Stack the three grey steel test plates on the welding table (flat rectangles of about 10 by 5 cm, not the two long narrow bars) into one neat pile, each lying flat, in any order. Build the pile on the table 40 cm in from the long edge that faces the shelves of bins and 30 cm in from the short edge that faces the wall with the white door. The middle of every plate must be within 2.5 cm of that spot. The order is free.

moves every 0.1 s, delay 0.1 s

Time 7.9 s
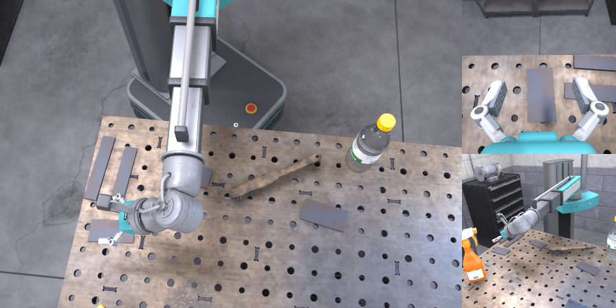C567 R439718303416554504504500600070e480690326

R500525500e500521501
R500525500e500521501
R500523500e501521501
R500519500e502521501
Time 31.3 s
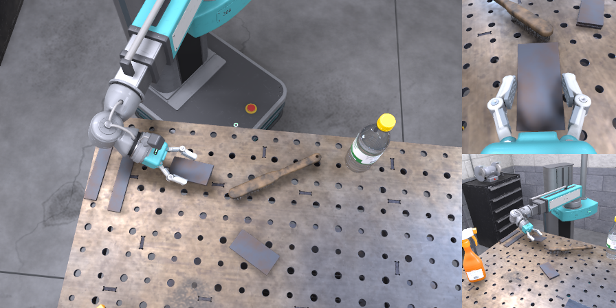C567 R480726335588537470468500405049e446708373

R531490463497508494500
R532496460499509498500
R533499460500509499500
R534500460500509500500
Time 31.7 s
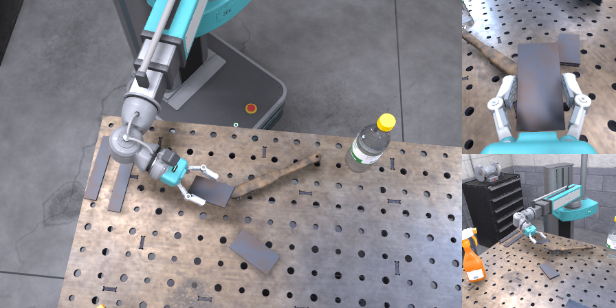C567 R493721320587527459457500410049e456708364

R534501460500509501500
R532504461501509502500
R528511466503507506500
R523518472506505509500
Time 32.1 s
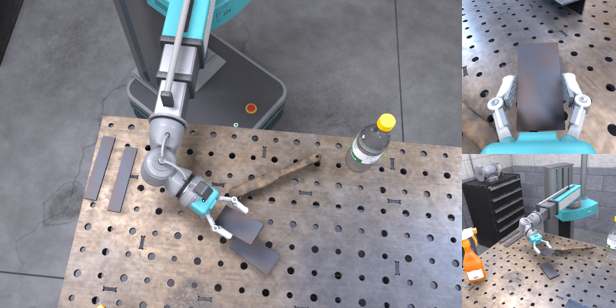C567 R508722302580529448445500416049e471708352

R515520482507503510500
R508518491506501509500
R503513496504500507500
R502509498503500505500
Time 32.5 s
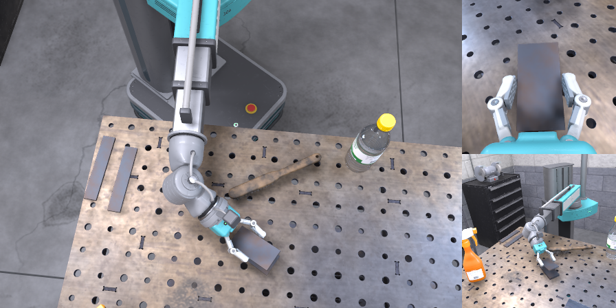C567 R515729293573544447441500419049e480708344

hold
R499501500501500501500
R499500500
hold
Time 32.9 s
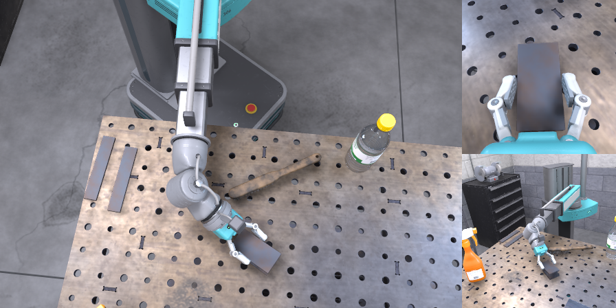C567 R516732293570549449441500419049e482708342

hold
R500501501501500501500
R500504500502500503500
R500505500502500503500
R500504500502500503500
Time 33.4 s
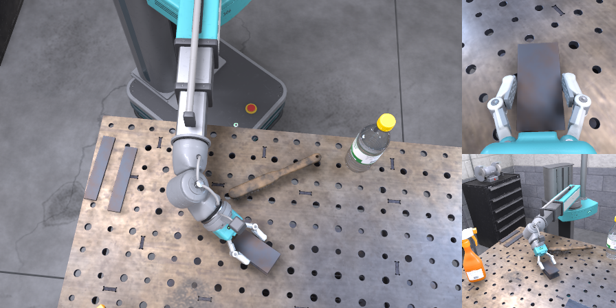C567 R516733293569551449441500419049e482708342

R500503501502500502500
R500503501502500502500
R500502500
R500501500501500501500
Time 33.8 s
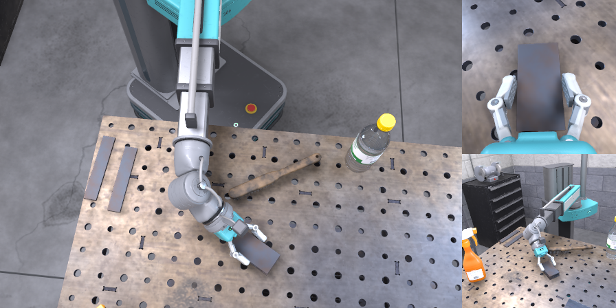C567 R516735293568555451441500419050e483708341

hold
hold
hold
R500499500500500500520
